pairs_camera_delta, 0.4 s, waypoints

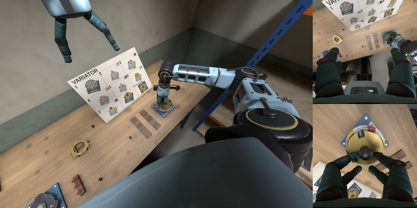R 29 -27 653, -8 55 83, 3 83 -55, 34, tips 19 -25 131, 19 26 131, -19 17 129, -19 -15 129. L -189 -162 304, 0 55 83, 89 -38 25, 112, tips 19 66 131, 19 -66 131, -19 -66 131, -19 66 131. Base. Camera 618, 0 -55 -83

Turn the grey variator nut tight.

R: position x=+7 y=+12 z=-8 rotation rx=-0.3 ry=-27.4 rz=-41.2 grip=-2 thumb thumb_x=+0 thumb_y=+2 thumb_z=+0 index index_x=+0 index_y=-3 index_z=+0 middle middle_x=+0 middle_y=+5 middle_z=+2 ring ring_x=+0 ring_y=-6 ring_z=+2 | L: position x=+1 y=+0 z=+0 rotation rx=+0.1 ry=-0.1 rz=+0.0 | base forward=+0 left=+0 turn_left=+0.0
